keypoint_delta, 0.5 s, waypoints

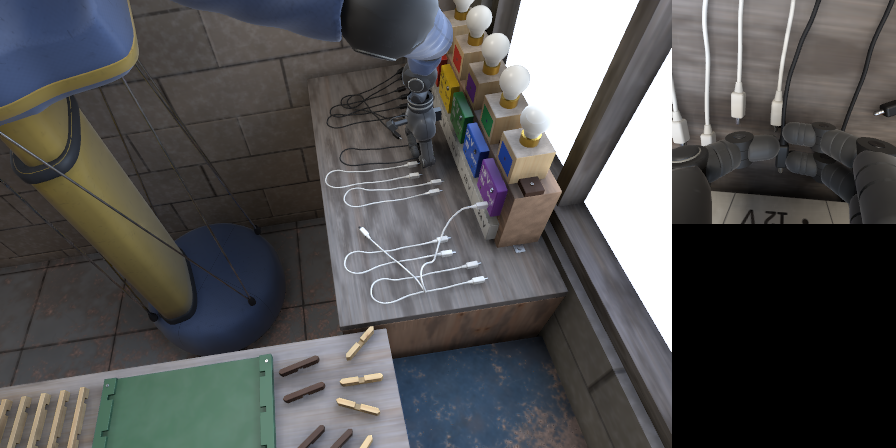R 143 884 842, 8 100 1, -16 0 99, 4, tips 0 -16 158, 15 8 159, -15 13 159. Camera 1683, -8 81 58, 100 10 0

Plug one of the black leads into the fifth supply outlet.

R453444432499500510501499501t500517489i500486492m500486493
